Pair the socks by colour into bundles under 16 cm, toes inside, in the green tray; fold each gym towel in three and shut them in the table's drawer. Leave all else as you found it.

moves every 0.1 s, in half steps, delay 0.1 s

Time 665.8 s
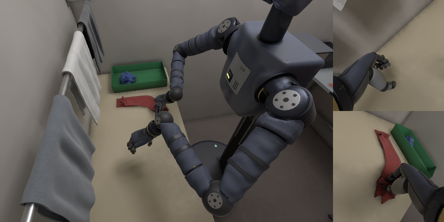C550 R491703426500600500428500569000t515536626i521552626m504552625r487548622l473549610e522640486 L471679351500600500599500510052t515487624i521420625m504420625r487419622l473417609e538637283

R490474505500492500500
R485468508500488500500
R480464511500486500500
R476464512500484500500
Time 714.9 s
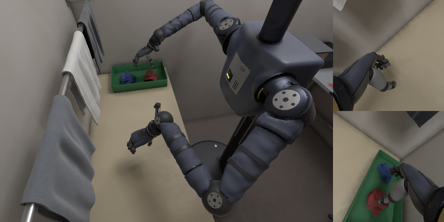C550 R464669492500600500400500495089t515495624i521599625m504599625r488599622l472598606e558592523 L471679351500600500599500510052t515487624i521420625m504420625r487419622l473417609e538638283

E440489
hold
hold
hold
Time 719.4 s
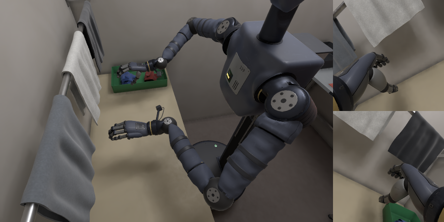C550 R442659444430568478433427488078t515500625i521593625m504594625r488594622l473591608e542615515 L449663355427569496568573511078t515500624i521407625m504407625r487406622l473408608e541645288

R491488442494496531500 L498480500498500532500e504506503
R494484439492496531500 L500480498496500534500e506506503
R495484433492496531500 L502480498496502534500
R495484429494498533500 L500480500496502532500
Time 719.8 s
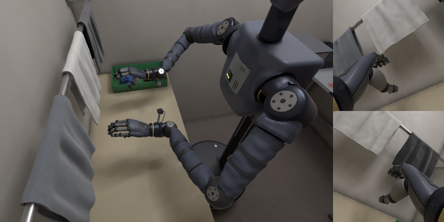C550 R439655430417548472452413491078t515500625i521593625m504594625r488594622l473591608e537626508 L448657355412548494547588509078t515500624i521407625m504407625r487406622l473408608e542647289

R497486429494498533500 L500480498494502531500
R499486431494498531500 L500478500494502531500
R498484435494498531500 L500478500496504532500
R497482445492498531500 L500478500496504534500
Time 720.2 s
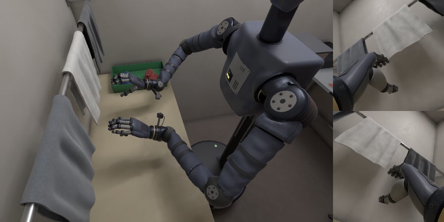C550 R439651415408525469476403494078t515500625i521593625m504594625r488594622l473591608e532639496 L448652355403525495525597505078t515500624i521407625m504407625r487406622l473408608e542648291

R498480455492498531500e472522452 L500478500494502533500
R500480468494498531500 L500478500494502531500
R498480482494498531500 L500478500496502532500e480492512
R499482492494498531500 L500478500496502532500
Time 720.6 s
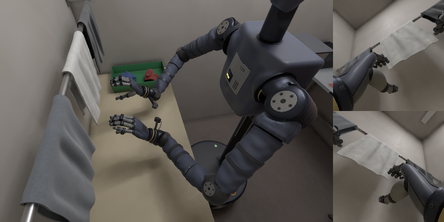C550 R438646406406500467500400500078t515500625i521593625m504593625r488594622l473591608e526644485 L448646355400500496500600500078t515500624i521407625m504407625r487406622l473408608e540648293

R500480498494498531500 L500478500494500531500
R500480500494500531500 L502480500494500531500
R500478500494500531500 L502478500494500531500
R500478500494500531500 L502476498494498531500
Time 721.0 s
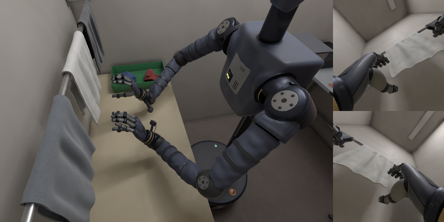C550 R438640405409475467525403505078t515500625i521593625m504594625r488594622l473591608e522646478 L448640355403475498475597495078t515500624i521407625m504407625r487406622l473408608e536647296

R502478500494500531500 L502478500494500531500
R504478501494500529500 L502482502494500529500
R504482501495500524500 L502482500497500524500
R504486501496500516500 L502486500498500516500
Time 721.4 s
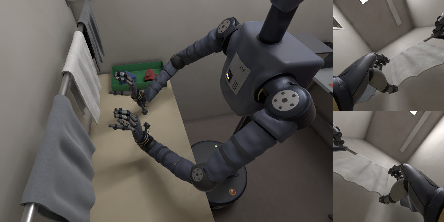C550 R439635405417454468546412509078t515500625i521593625m504594625r488594622l473591608e518647470 L449635355412453499454588491078t515500624i521407625m504407625r487406622l473408608e532645302

R502490500499500510500 L502492500499500510500
R502496500499500506500 L502496500499500506500
hold
R500500500
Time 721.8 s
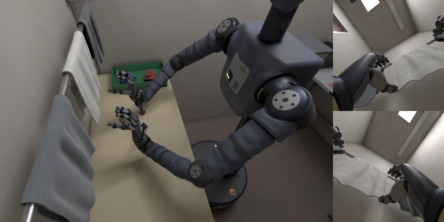C550 R440633405421447468552415510078t515500625i521593625m504594625r488594622l473591608e516646467 L450633355415447500448585490078t515500624i521407625m504407625r487406622l473408608e530645304

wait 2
R496498499 L496500499
R492496497 L490498501
R485494494 L482496500
R479492493 L474496499
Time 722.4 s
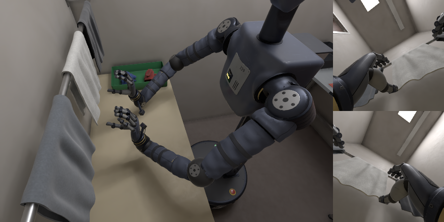C550 R439632405421447468552415510078t515500625i521593625m504594625r488594622l473591608e516646467 L448633355415447500448585490078t515500624i521407625m504407625r487406622l473408608e529645305

R473490492 L468496498
R467490492 L464494497
R465490491 L462492495
R467492494 L463494493
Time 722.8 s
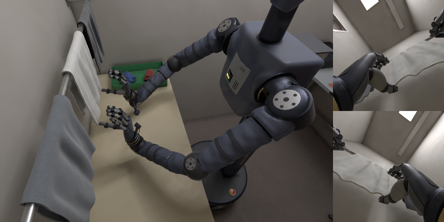C550 R432630403421447468552415510078t515500625i521593625m504593625r488594622l473591608e512645462 L440631354415447500447584490078t515500624i521407625m504407625r487406622l473408608e526643310

R469494494 L467496494
R473496494 L472494496
R480496495 L482496498
R488498498 L490498499
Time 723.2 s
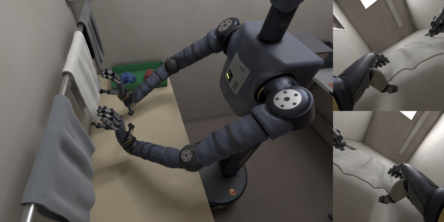C550 R425629402421447468552415510078t515500625i521593625m504593625r488594622l473591608e509643455 L433630353415447500447585490078t515500624i521407625m504407625r487406622l473408608e523641316

L496498497
R500498500
L500500500
R500500500
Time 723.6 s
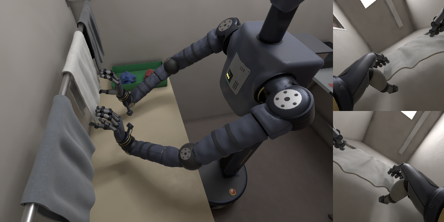C550 R424629402421447468552415510078t515500625i521593625m504593625r488594622l473591608e508642453 L433630353415447500448585490078t515500624i521407625m504407625r487406622l473408608e522640317

hold
Rt500504500i500496500m500496500r500497500l499495501 Lt500495500i500504500m500504500r500504500l499505501
Ri500495500m500495500r500496500l499495501 Lt500494500i500505500m500505500r500505500l499506501
Rt500504500i500495500m500495500r500496500l500497500 Lt500494500i500505500m500505500r500505500l499504500
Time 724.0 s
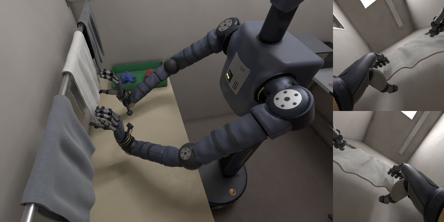C550 R424629402421447468552415510074t515502625i521591625m504591625r488592622l473586610e508642453 L432630353415447500448585490073t515497624i521409625m504409625r487408622l473413610e522640318

Rt500504500i500495500m500495500r500496500 Lt500495500i500505500m500505500r500505500l500499499
Rt500504500i500495500m500495500r500496500l499503498 Lt500495500i500505500m500505500r500505500l500497498
Rt500504500i500495500m500495500r500496500l499503498 Lt500495500i500505500m500505500r500505500l499496498
Rt500504500i500495500m500495500r500495500l499508498 Lt500495500i500505500m500505500r500505500l499492498
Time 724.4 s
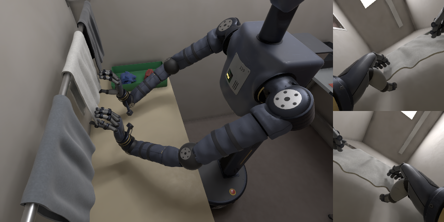C550 R424629402421447468552415510063t515507625i521584625m504585625r488587622l473583611e508642453 L432630353415447500448585490060t515491624i521416625m504416625r487415622l474418611e522640318

Rt500504500i500495500m500495500r500495500 Lt500495500i500505500m500505500r500505500
Rt500504500i500495500m500495500r500495500 Lt500495500i500505500m500505500r500505500
Rt500504500i500495500m500495500r500495500 Lt500496500i500505500m500505500r500505500
Rt500504500i500495500m500495500r500495500 Lt500496500i500505500m500505500r500505500
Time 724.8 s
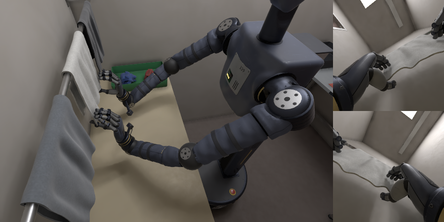C550 R424629402421447468552415510052t515512625i521578625m504579625r488580622l473590609e508642453 L432630353415447500448585490048t515485624i521422625m504422625r487421622l473410609e522640318

Rt500504500i500495500m500495500r500495500 Lt500496500i500505500m500505500r500505500
Rt500504500i500495500m500495500r500495500 Li500505500m500505500r500505500
Rt500504500i500495500m500495500r500494500 Lt500497500i500505500m500505500r500505500
Rt500504500i500495500m500495500r500494500 Lt500497500i500505500m500505500r500505500
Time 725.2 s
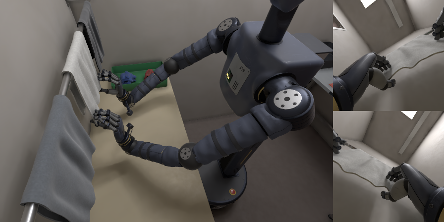C550 R424629402421447468552415510040t515517625i521572625m504572625r488574622l473590609e508642453 L432630353415447500448585490037t515481624i521429625m504428625r487428622l473410609e522640318

Rt500504500i500495500m500495500r500494500 Lt500496500i500505500m500505500r500505500
Rt500504500i500495500m500495500r500494500 Lt500496500i500505500m500505500r500505500
Rt500504500i500495500m500495500r500494500 Lt500496500i500505500m500505500r500505500
Rt500505500i500495500m500495500r500494500 Lt500496500i500505500m500505500r500505500
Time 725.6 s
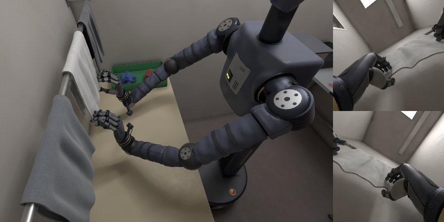C550 R424629402421447468552415510029t516521625i521565625m504566625r488566622l473590609e508642453 L432630353415447500448585490027t515476624i521435625m504435625r487434622l473410609e522640318

Rt499505500i500495500m500495500r500494500 Lt500496500i500505500m500505500r500505500
Rt499505500i500494500m500495500r500494500 Lt500496500i500506500m500505500r500505500
Rt500505500i500494500m500495500r500494500 Lt500496500i500506500m500505500r500506500
Rt500505500i500494500m500495500r500494500 Lt500496500i500506500m500505500r500506500
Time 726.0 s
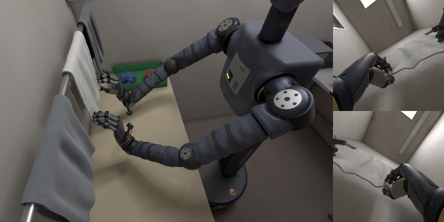C550 R424629402421447468552415510017t515527625i521558626m504559625r488558622l472590609e508642453 L432630353415447500448585490015t515472624i521442626m504441625r488440622l472410609e522640318

Rt500505500i500494500m500495500r500494499 Lt500496500i500506500m500505500r500506500
Rt500505500i500494500m500495500r500494499 Lt500496500i500506499m500505500r500506500
Rt500505500i500493499m500494500r500495500 Lt500496500i500507499m500505500r500506500
Rt500505500m500494500r500496500 Lt500496500m500505500r500506500
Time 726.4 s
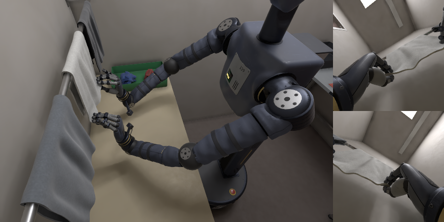C550 R424629402421447468552415510004t515533625i521552626m504553626r488551621l472590609e508642453 L432630353415447500448585490004t515467624i521449626m504447626r488448622l472410609e522640318

Rt500506500m500494500r500497500 Lt500495500m500506500
Rt500504499i500498499m500498499 Lt499494499
Rt502518494i499490496m501495497 Lt500491497i499506498m500504498
Rt504531487i498483492m501492495l500499500 Lt502477491i498514494m501508495
Rt505540480i497479489m501489494l500498501 Lt504465483i497520490m502511493l500501500
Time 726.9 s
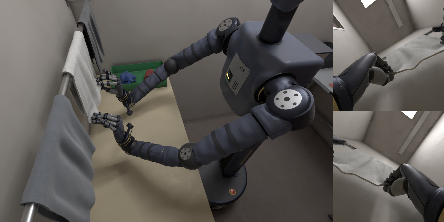C550 R424629402421447468552415510000t515533625i521549625m504548625r488547622l472590609e508642453 L432630353415447500448585490002t516467625i521449626m503451627r488453622l472410609e522640318

Lt505462481i498522489
Rl500498501 Ll500502500
Rl500499500 Ll500502501
Ll500503501
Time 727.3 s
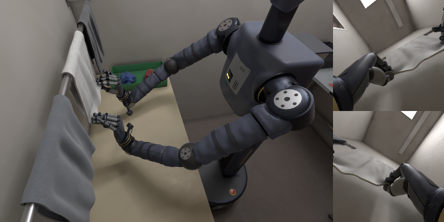C550 R424629402421447468552415510000t515536625i522549625m507548626r488547622l472588610e508642453 L432630353415447500448585490000t516465624i522449626m502452626r488453622l472412609e522640318

Rl500501500 Ll500502500
Ll500499500
Ll500499500
hold
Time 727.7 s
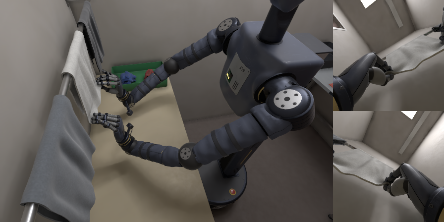C550 R424629402421447468552415510000t515536625i522549625m507548626r488547621l472587610e508642453 L432630353415447500448585490000t516465624i521449626m502452626r488453622l472412610e522640318

R504496501501500496500 L504496501501500496500l501500500
R508490501501500494500 L508488501501500494500
R516478504502500488500 L518476500502500488500
R525466507504500482500 L528464504504500482500l500499500
